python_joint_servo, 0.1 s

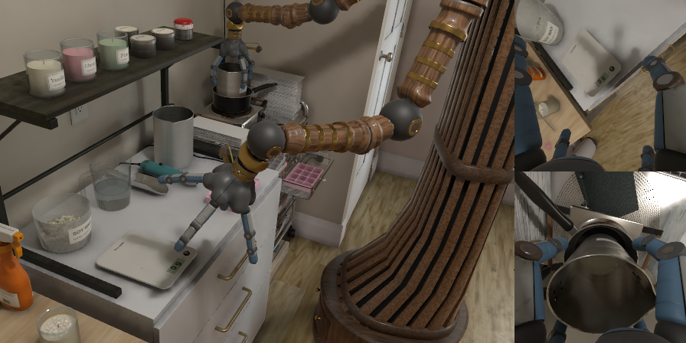R joints -4 50 57 47 -40 -82 -75, 797 -447 303, 0 0 -100, 74 67 0, 157, tips 0 -89 179, 88 0 179, 0 88 179, -88 0 179. L joints 43 17 -3 82 20 -79 33, 662 616 301, 46 -4 -89, -26 -96 -10, 195, tips 0 110 179, 146 0 157, 0 -109 179, -146 0 158. Torso joints 611. Camera 453 1532 992, 9 -86 -50, -99 -14 8
right.servo_j([-0.076, 0.875, 0.988, 0.815, -0.697, -1.437, -1.314])
right.gripper.move(0.157)
right.move_thumb(0.000, -0.089, 0.179)
right.move_index(0.088, 0.000, 0.179)
right.move_middle(0.000, 0.088, 0.179)
right.move_ring(-0.088, 0.000, 0.179)
left.servo_j([0.749, 0.305, -0.050, 1.424, 0.356, -1.377, 0.571])
left.gripper.move(0.195)
left.move_thumb(0.000, 0.110, 0.179)
left.move_index(0.146, 0.000, 0.157)
left.move_middle(0.000, -0.109, 0.179)
left.move_ring(-0.146, 0.000, 0.158)
torso.move(0.611)

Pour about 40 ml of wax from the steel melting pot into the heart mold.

right.servo_j([-0.069, 0.872, 0.986, 0.797, -0.694, -1.418, -1.309])
right.move_index(0.089, 0.000, 0.179)
right.move_ring(-0.089, 0.000, 0.179)
left.move_index(0.145, 0.000, 0.158)
left.move_middle(0.000, -0.110, 0.180)
